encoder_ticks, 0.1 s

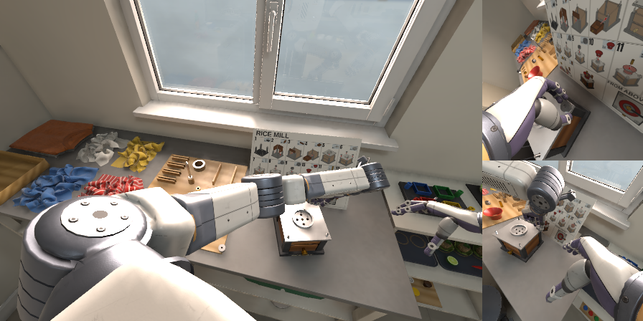R joints 54 21 -39 59 82 -78 -26, 633 -102 223, -34 26 -90, 61 79 0, 96, tips 15 -12 123, 21 106 124, 4 106 125, -13 107 122, -28 104 102. L joints 57 1 -57 45 20 -114 136, 619 151 130, 0 0 -100, 26 -96 0, 31, tips 15 -24 124, 24 -70 126, 6 -69 125, -10 -40 66, -21 -39 60. Torso joints 888. Base. Camera 111 54 753, 53 49 -69, 68 -74 0
2663,2284,1606,2717,2980,1157,1752,96,15,-12,123,21,106,124,4,106,125,-13,107,122,-28,104,102,2698,2065,1402,2555,2280,756,3592,31,15,-24,124,24,-70,126,6,-69,125,-10,-40,66,-21,-39,60,888,0,0,2048

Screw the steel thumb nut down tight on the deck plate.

2663,2284,1606,2715,2981,1157,1750,96,15,-12,123,21,106,124,4,106,125,-13,107,122,-28,104,102,2699,2064,1400,2553,2280,758,3589,31,15,-23,124,24,-70,126,6,-69,125,-10,-40,66,-21,-39,59,888,0,0,2048
